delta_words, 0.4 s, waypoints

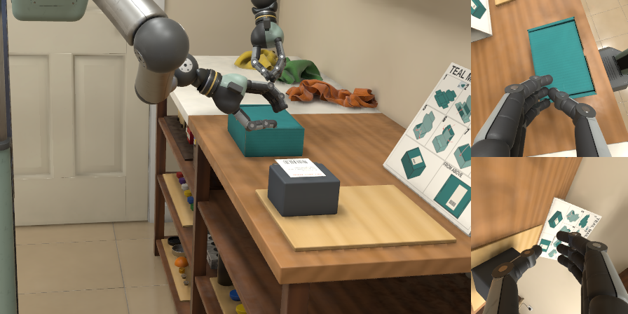R 109 452 1672, 90 42 9, 32 -80 50, 23, tips 0 -21 145, 23 20 147, 0 20 146, -23 20 147. L 117 443 2048, 11 85 -52, -98 17 7, 0, tips 0 6 144, 23 -4 146, 0 -8 147, -23 -4 146. Base. Camera 1489, 2 32 95, 100 -5 0

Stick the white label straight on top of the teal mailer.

R left 19 up 1 near 55 tipaway 16 cw 15 tipright 13 open 1t500500500i500500500m500499499r500500500 L right 0t500497499i500500500m500504499r500500500 B500500500
